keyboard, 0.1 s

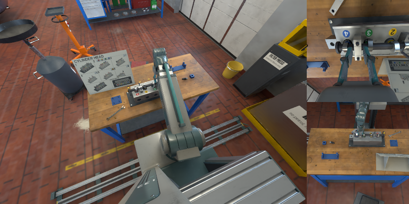R 35 625 569, 0 100 0, -94 0 -35, 30. Base. Head -20 60. Camera 777, 0 87 50, 100 0 0

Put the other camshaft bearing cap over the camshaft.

> r9
